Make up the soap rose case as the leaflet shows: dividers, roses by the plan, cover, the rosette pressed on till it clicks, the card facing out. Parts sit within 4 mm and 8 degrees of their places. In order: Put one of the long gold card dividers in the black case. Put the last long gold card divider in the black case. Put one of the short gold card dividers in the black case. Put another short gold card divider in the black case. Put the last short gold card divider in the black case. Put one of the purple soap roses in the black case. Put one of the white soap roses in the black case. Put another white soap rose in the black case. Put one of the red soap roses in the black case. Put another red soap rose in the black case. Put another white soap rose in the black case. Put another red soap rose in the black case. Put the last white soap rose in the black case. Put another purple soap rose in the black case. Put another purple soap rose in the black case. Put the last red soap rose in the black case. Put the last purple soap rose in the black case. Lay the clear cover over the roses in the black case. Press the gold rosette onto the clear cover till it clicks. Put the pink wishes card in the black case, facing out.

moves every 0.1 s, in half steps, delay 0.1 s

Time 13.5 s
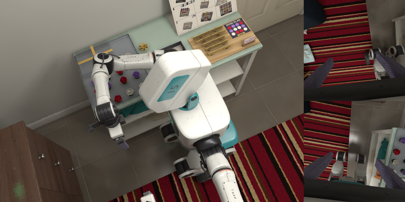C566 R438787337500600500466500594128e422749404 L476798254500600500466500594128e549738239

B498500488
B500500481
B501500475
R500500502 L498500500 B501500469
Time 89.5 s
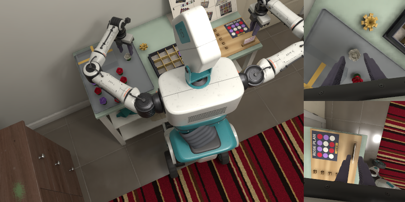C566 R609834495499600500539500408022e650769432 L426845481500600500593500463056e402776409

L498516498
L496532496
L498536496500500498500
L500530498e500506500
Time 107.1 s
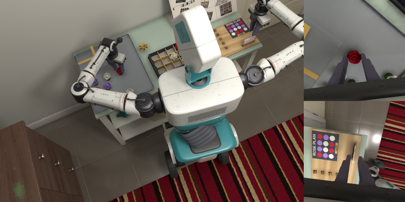C566 R609834495499600500539500408022e650769432 L414853455500600500593500462040e390776384

L512440499498500498500
L528430503
L558434506
L584444507
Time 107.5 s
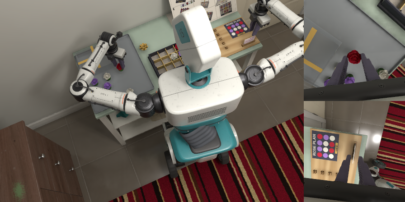C566 R609834495500600500539500408022e650769432 L421838455501600500593499462040e391772386

L600460509e520478555
L606474510500500500500
L610484510
L612490511
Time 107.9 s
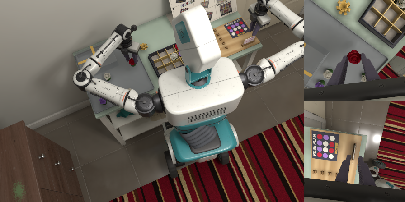C566 R609834495500600500539500408022e650769432 L440831457499600500593500462040e394769396

L612496511
L612498511e550486572
L612500511
L610502510
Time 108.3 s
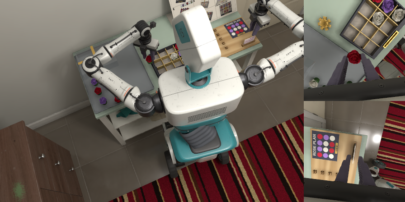C566 R609834495500600500539500408022e650769432 L468830460499600500593500462040e407766415

L610506510
L609506512
L606510510
L596516509e573498546
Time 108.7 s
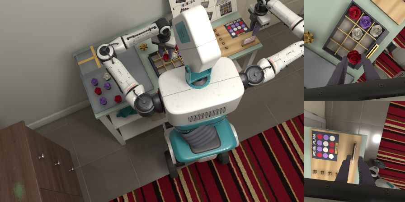C566 R609834495500600500539500408022e650769432 L489831461500600499593500462040e420766427

L568520506
L540520504
L518512502
L504504500
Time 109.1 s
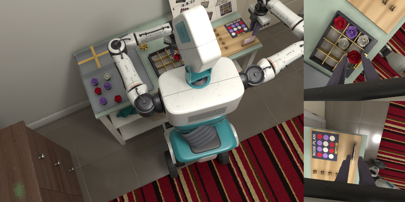C566 R609834495500600500539500408022e650769432 L502836463500600500593500462040e432767434

hold
hold
L500514500500498500500
L500530500
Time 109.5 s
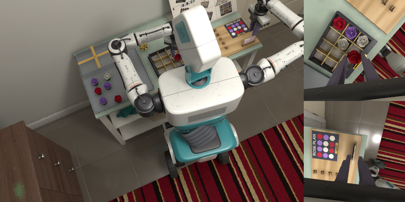C566 R609834495499600500539500408022e650769432 L502837463500600500593500463040e432768434

L500540500
L500544500
L500544500
L500542500
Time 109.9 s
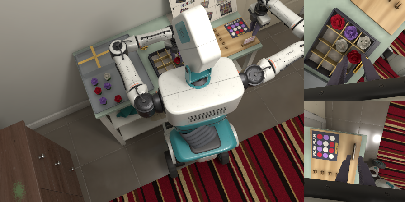C566 R609834495499600500539500408022e650769432 L502845463500600500593500463040e432772435

L500530500
L500518500
L500508500
hold
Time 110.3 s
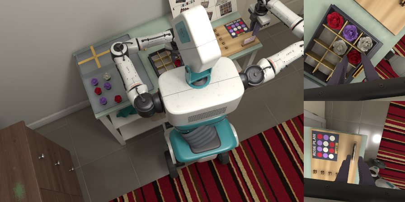C566 R609834495499600500539500408022e650769432 L502851463500600500593500463040e432775435

hold
L500498500500500500514
L500498500500500500506
hold
L500500500
hold
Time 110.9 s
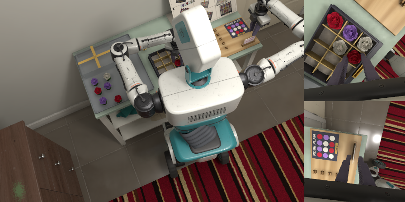C566 R609834495499600500539500408022e650769432 L502851463500600500593500463046e432776435

hold
L500498500
L500482500
L496464498
L474456483
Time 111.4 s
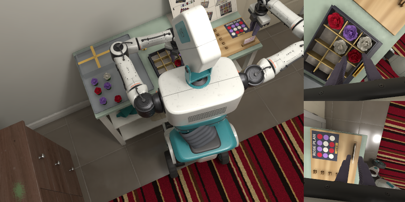C566 R609834495499600500539500408022e650769432 L502848463500600500593500463046e432775435

L446460466500500500510e447474470
L423476453e427480454
L412492446e418494440
L406500441e416498428
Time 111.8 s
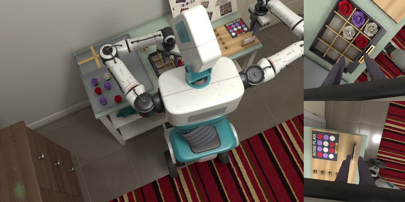C566 R609834495499600500539500408022e650769432 L489841455500600501593500463056e421770428

L404500441
L404500439
L404500441
L404502441
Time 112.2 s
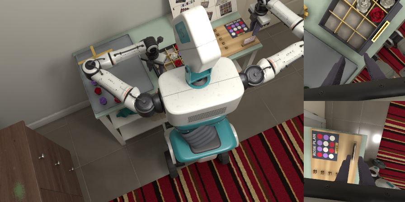C566 R609834495499600500539500408022e650769432 L468841442501600501593500463056e403770410

L404502441
L404502441
L404502441
L408506443
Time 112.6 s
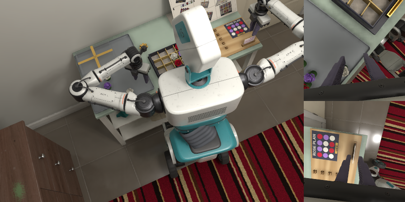C566 R609834495499600500539500408022e650769432 L447841429501600501593499463056e390772384

L417510448498500502500
L442516463
L468522480
L487516492
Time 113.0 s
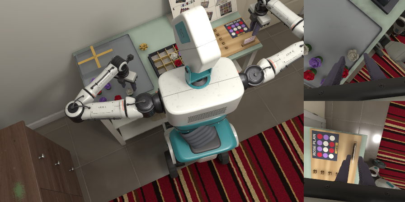C566 R609834495499600500539500408022e650769432 L432844420501600500593499463056e388774360

hold
L498500500
hold
L500502500
L500516500
L498530500
